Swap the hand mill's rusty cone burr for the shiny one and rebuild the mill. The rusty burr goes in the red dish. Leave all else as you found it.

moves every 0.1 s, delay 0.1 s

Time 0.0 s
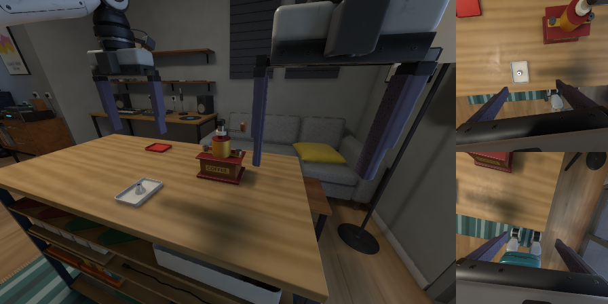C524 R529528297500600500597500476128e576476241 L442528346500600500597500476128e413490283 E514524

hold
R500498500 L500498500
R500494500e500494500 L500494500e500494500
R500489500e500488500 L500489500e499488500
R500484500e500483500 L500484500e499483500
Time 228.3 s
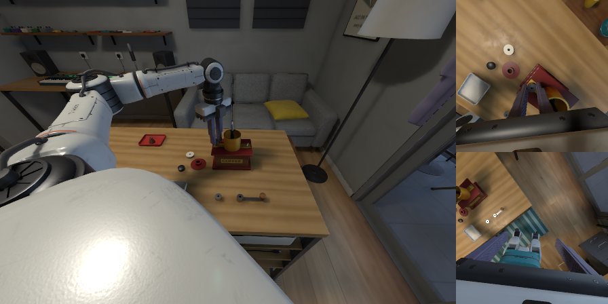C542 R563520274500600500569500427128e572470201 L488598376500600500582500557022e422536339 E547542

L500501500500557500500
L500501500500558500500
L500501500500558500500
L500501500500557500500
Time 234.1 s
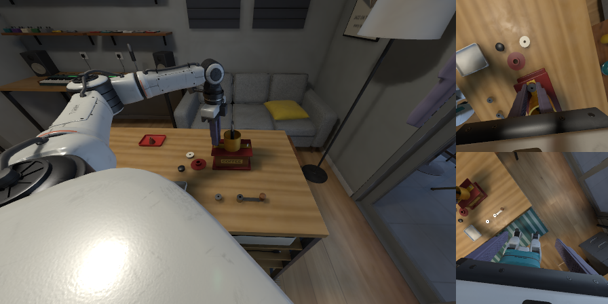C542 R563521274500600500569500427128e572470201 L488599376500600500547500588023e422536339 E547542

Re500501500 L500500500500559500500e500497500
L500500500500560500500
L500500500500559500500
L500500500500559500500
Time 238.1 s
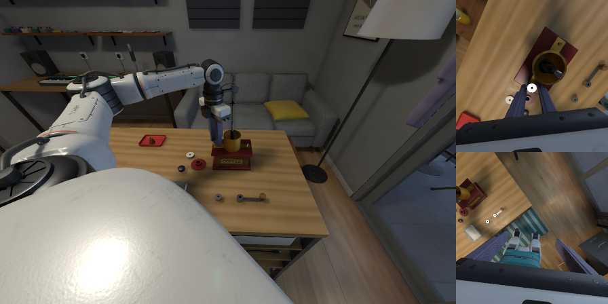C542 R563521274500600500569500427128e573470201 L488599376500600500580500439030e422537339 E547542

L500500500500441500500
L500500500500441500500
L500500500500440500500
L500500500500441500500
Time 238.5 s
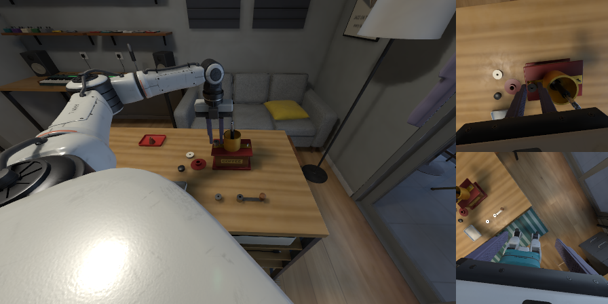C542 R563521274500600500569500427128e573470201 L488599376500600500597500524030e422536339 E547542

L500500500500441500500
L500500500500441500500e500498499
L500500500500441500500
L500500500500445500470
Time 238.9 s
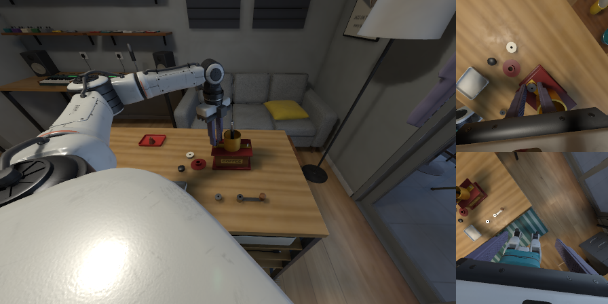C542 R563521274500600500569500428128e573470201 L488599376500600500542500591030e422536339 E547542

L500500500500465500500
hold
L500500500
hold
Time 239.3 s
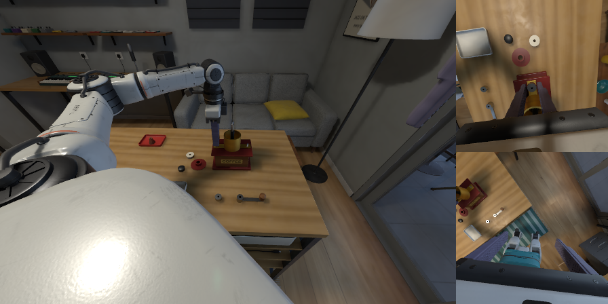C542 R563521274500600500569500427128e573470201 L488599376500600500501500600024e422536339 E547542

L500500500500500500500
hold
hold
L500501500500525500500
L500501500500550500500
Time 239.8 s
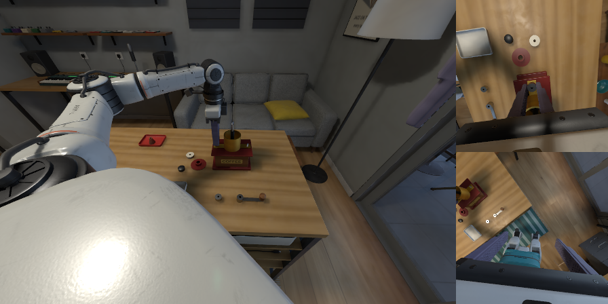C542 R563521274500600500569500427128e573470201 L488599376500600500516500599024e422536339 E547542

Re500501500 L500501500500558500500e500497500
L500501500500559500500
L500501500500559500500
L500501500500559500500
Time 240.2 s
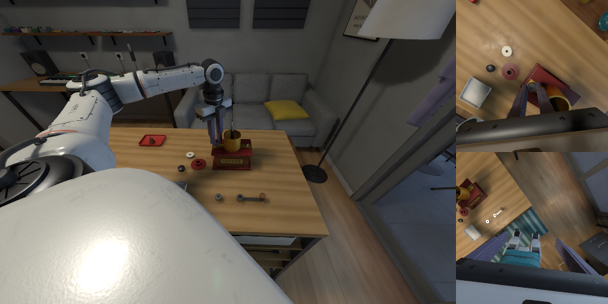C542 R563521274500600500569500427128e573470201 L488599376500600500586500550024e422536339 E547542

L500501500500559500500
L500501500500560500500
L500501500500560500500
Re500501500 L500501500500559500500e500497500
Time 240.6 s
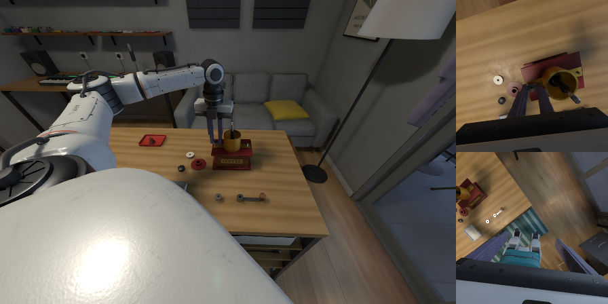C542 R563521274500600500569500427128e573470201 L488599375500600500593500464024e422537339 E547542

L500501500500559500500
L500501500500559500500
L500501500500559500500
L501501500500559500500
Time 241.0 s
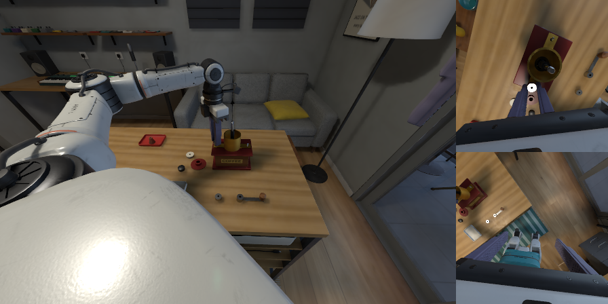C542 R563520274500600500569500427128e573470201 L488599376500600500530500405024e422536339 E547542

L501501500500559500500
L501501500500560500500
Re500501500 L501501500500560500500e500497500
L501501500500559500500
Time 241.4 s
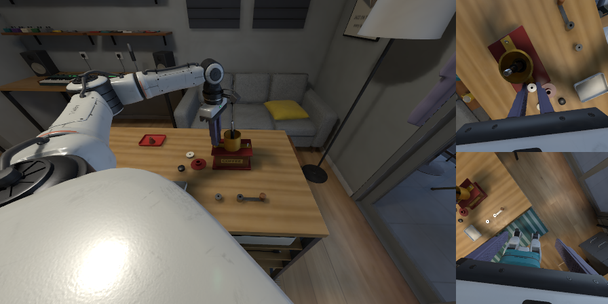C542 R563520274500600500569500427128e573470201 L488598376500600500444500417024e422536339 E547542

L501501500500559500500
L500501500500559500500
L500501500500559500500
L500501500500559500500
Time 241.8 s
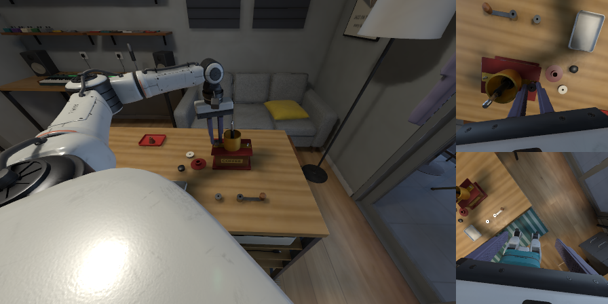C542 R563520274500600500569500427128e573470201 L488598376500600500400500491024e422536339 E547542

L500501500500559500500e501497499
L500501500500555500510
L500501500500535500506
hold
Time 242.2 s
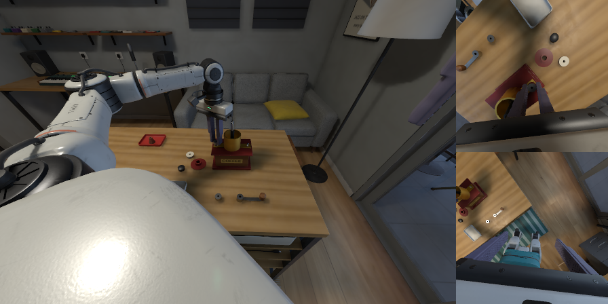C542 R563520274500600500569500427128e573470201 L488598376500600500421500561024e422535339 E547542

L500501500500502500500
L500500500500496500500
L500500500500475500500
L500500500500453500500
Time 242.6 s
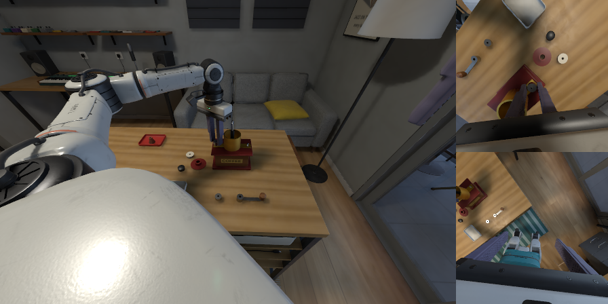C542 R563520274500600500569500427128e573470201 L488599376500600500413500549030e422536339 E547542

L500500500500443500500
L500500500500441500500
L500500500500440500500
L500500500500440500500e501498500
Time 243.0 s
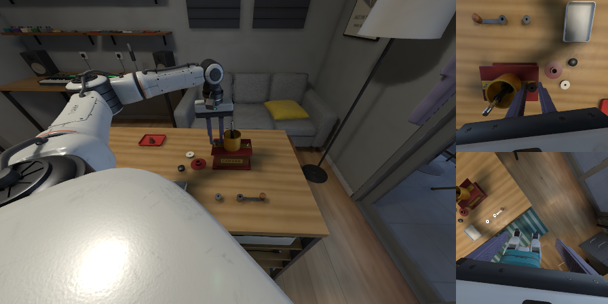C542 R563520274500600500569500427128e573470201 L488599375500600500407500464030e422536339 E547542

L500500500500441500500
L500499500500441500500
L500500500500441500500
L500500500500441500500
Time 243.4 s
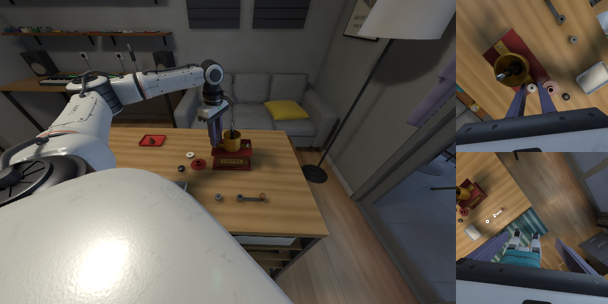C542 R563521274500600500569500427128e573470201 L488599376500600501470501405030e422537339 E547542

Re500501500 L500500500499441500500e501497500
L500500500500441500500
L500500500500441500500
L500500500500441500500
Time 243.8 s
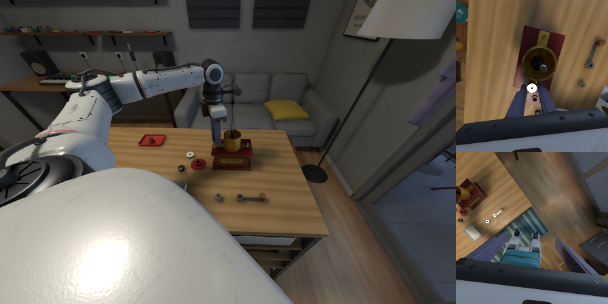C542 R563521274500600500569500427128e573470201 L488599375500600500555500417030e422536339 E547542

L500500501500441500500
L500500500499441500500
Re500501500 L500500500500441500500e500497500
L500500500500441500500
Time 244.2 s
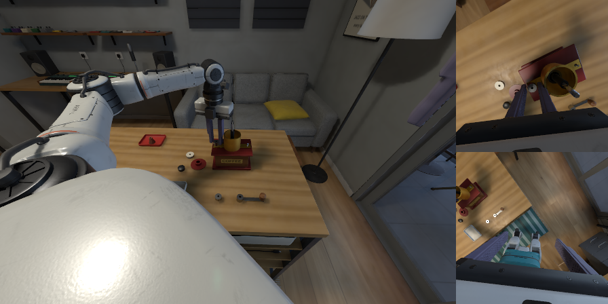C542 R563520274500600500569500427128e573470201 L488599376500600500600500491030e422536339 E547542

L501500500500441500500
L500500499500440500500
L500500499500440500500
L500500500500441500500
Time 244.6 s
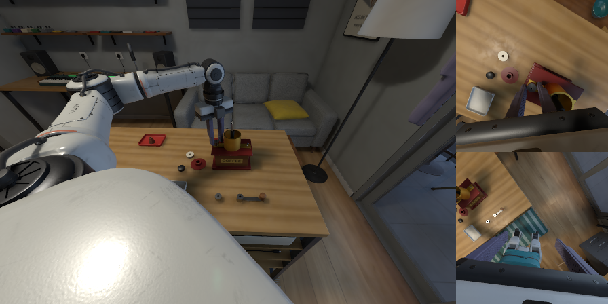C542 R563520274500600500569500427128e573470201 L488599375500600500569500572030e422536339 E547542

L500500501500441500500e500498499
L500500500500445500471
L500500500500466499500
L500501499500488500500
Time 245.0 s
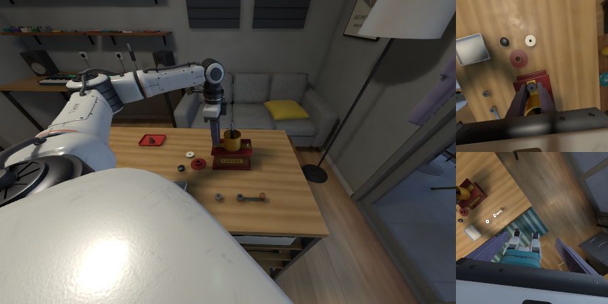C542 R563520274500600500569500427128e573470201 L488599376500600500502500600030e422536339 E547542

L500500500
hold
hold
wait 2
L500500500500525500500
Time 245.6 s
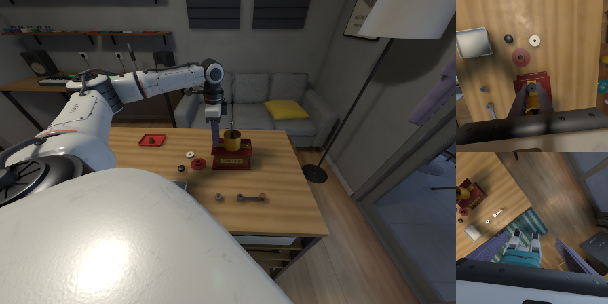C542 R563520274500600500569500427128e573470201 L488599376500600500501500600024e422536339 E547542

L500500500500550500500
L500500500500558500500
L500500500500559500500e500498499
L500500500500559500500
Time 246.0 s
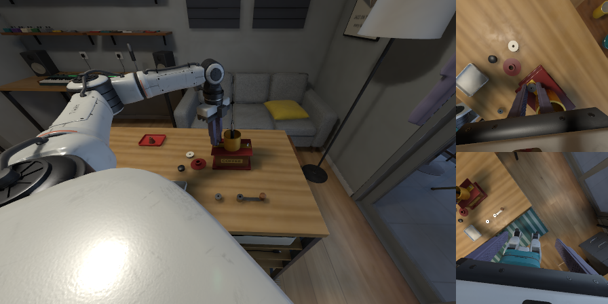C542 R563520274500600500569500427128e573470201 L488599376500600500573500568024e422536339 E547542

L500500500500559500500
L500500500500560500500
L500500500500560500500
L500500500500559500500e500498499
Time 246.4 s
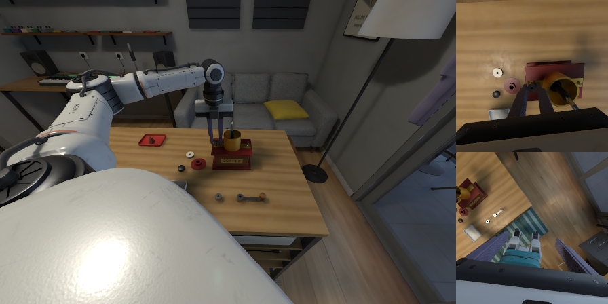C542 R563520274500600500569500427128e573470201 L488599375500600500599500485024e422536339 E547542

L500500500500559500500
L500500500500559500500
L500500500500559500500
L500500500500559500500
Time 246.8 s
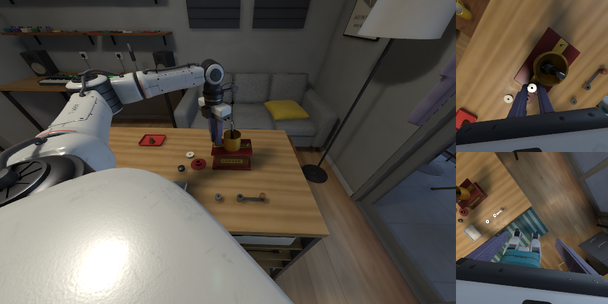C542 R563520274500600500569500427128e573470201 L488599376500600500550500414024e422536339 E547542

L500500500500559500500
L500500500500559500500e501498500
Re497499499 L500500500500559500500
L500500500500559500500
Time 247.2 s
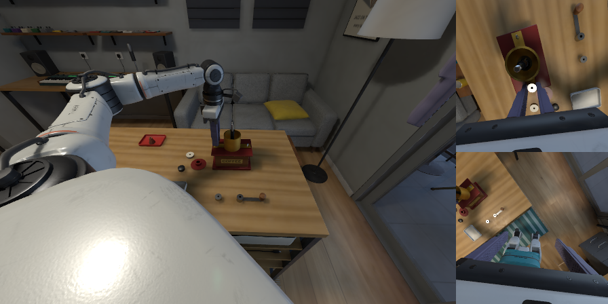C542 R563521274500600500569500427128e572470201 L488599376500600500464500407024e422536339 E547542

L500500500500560500500e502499500
L500500500500560500500
L500500500500559500500
L500500500500559500500
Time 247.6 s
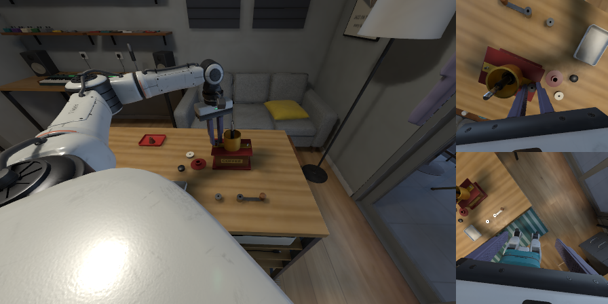C542 R563520274500600500569500428128e572470201 L488599376500600500405500470024e422536339 E547542

L500500500500559500500
L500500500500559500500e501498500
L500500500500555500510
L500500500500535500506
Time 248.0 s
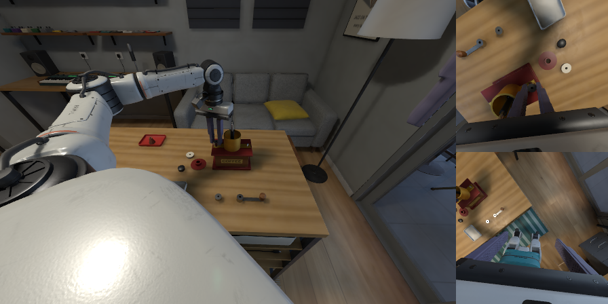C542 R563521274500600500569500427128e572470201 L488600376500600500415500553024e422536339 E547542

hold
hold
hold
hold
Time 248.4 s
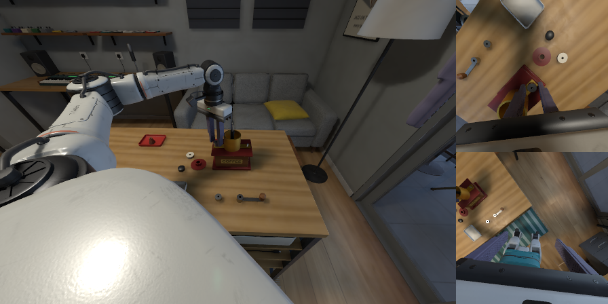C542 R563521274500600500569500427128e572470201 L488600376500600500422500562030e422537339 E547542

L500500500500496500500
L500500500500476500500
L500500500500454500500
L500500500500444500500
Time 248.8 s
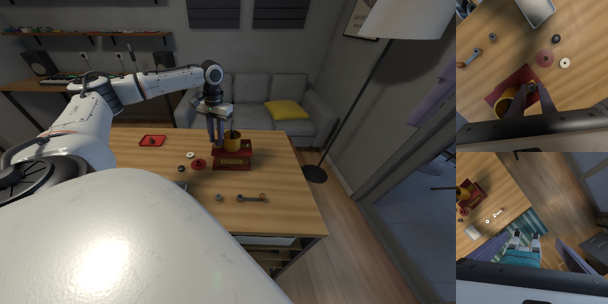C542 R563521274500600500569500427128e572470201 L488600376500600500405500531030e422537339 E547542

Re500501500 L500499500500442500500e500497500
L500500500500441500500
L500500500500441500500
L500500500500442501500
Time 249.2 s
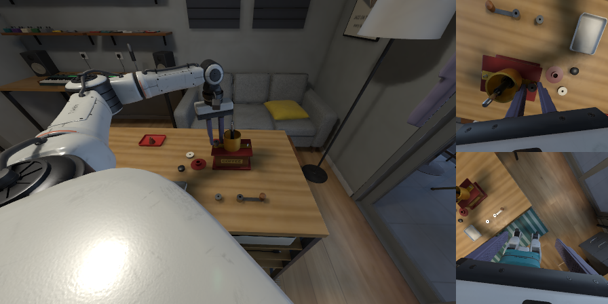C542 R563521274500600500569500427128e572470201 L488599376501600500416501446030e422536339 E547542

L500500500500442501500
L500500500500442500500
Re500501500 L500500500500442500500e500497500
L500500500500442500500
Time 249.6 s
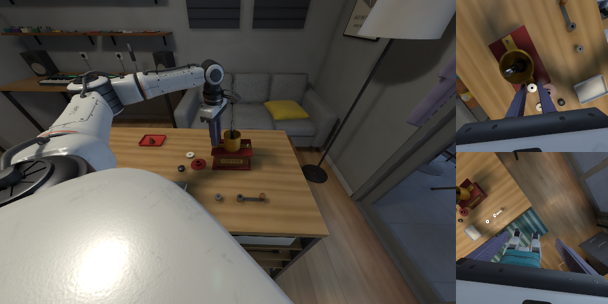C542 R563521274500600500569500427128e572470201 L488599375500600500488500401030e422536339 E547542

L501499500500442500500
L500500500500442500500
L500500500500442500500
L500500500500442500500
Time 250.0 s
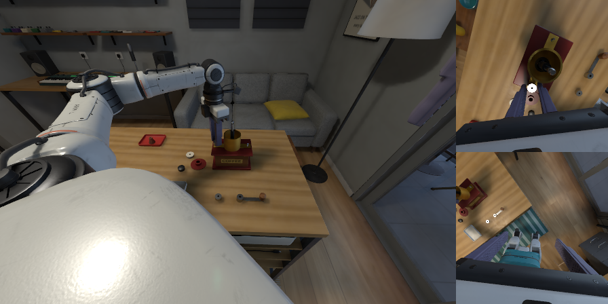C542 R563520274500600500569500427128e572470201 L488599376500600500569500427030e422536339 E547542

L500500500500441500500e500498499
L500500500500441500500
L500500500500442500500
L500500500500442500500
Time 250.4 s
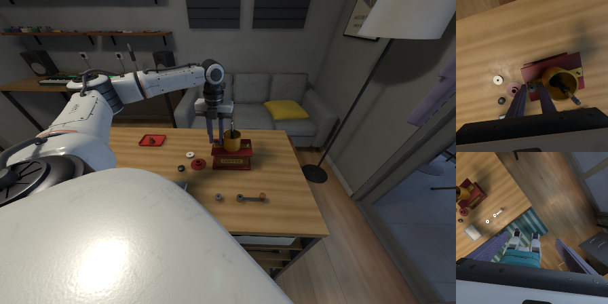C542 R563521274500600500569500427128e572470201 L488599376499600500600501507030e423536339 E547542

L500500500500442500500
L500500500500442500500e499498499
L500500500500446500470
L500500500500466499500
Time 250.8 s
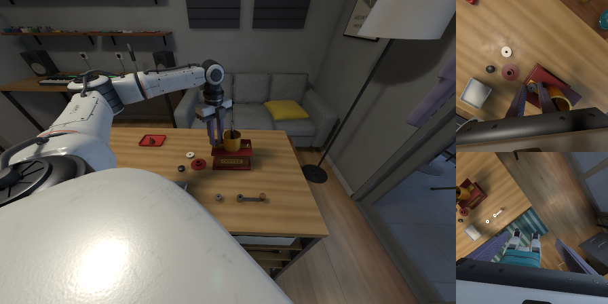C542 R563521274500600500569500427128e572470201 L488599376500600500560501580030e423536339 E547542

L500501500500488500500
hold
hold
hold
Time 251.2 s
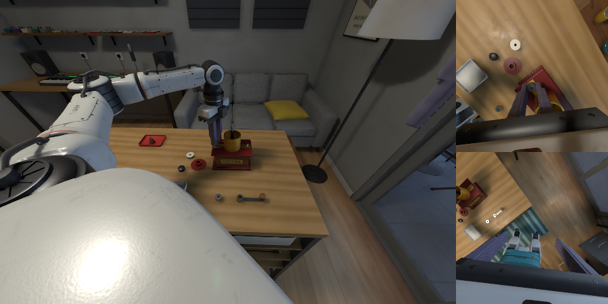C542 R563521274500600500569500427128e572470201 L488600376500600499551501586024e423536339 E547542

L500500500500504500500
L500500500500524500500
L500500500500546500500
L500500500500556500500
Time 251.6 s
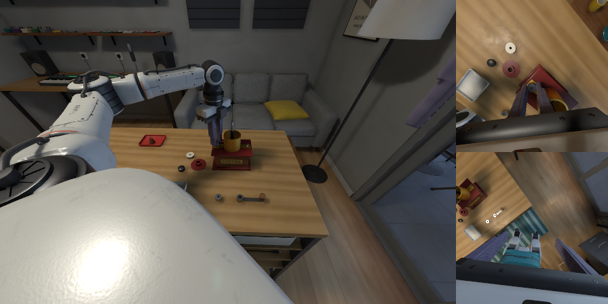C542 R563521274500600500569500427128e572470201 L488600376500600500578501563024e423537339 E547542

L500500500500558500500
Re500501500 L500500500500558499500e499497499
L500500500500557499500
L500500500500557500500
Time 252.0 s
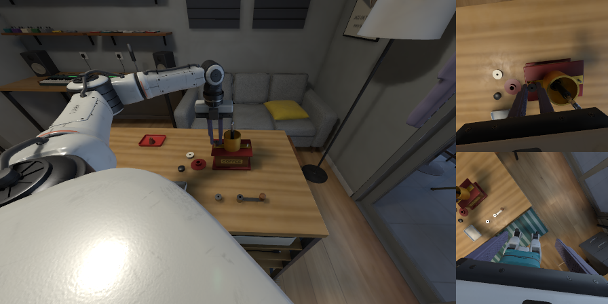C542 R563521274500600500569500427128e572470201 L488599376500600500598500481024e422536339 E547542

L500500500500558500500
L500500500500558500500
L500500500500558500500
L500500500500557500500
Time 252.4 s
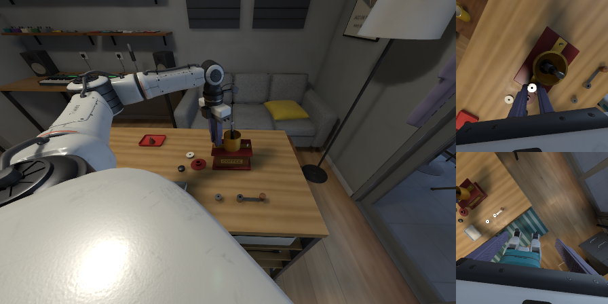C542 R563521274500600500569500427128e572470201 L488599376500600500548500412024e422537339 E547542

Re500501500 L500500500500557500500e500497500
L500500500500558500500
L500500500500558500500
L500500500500558500500
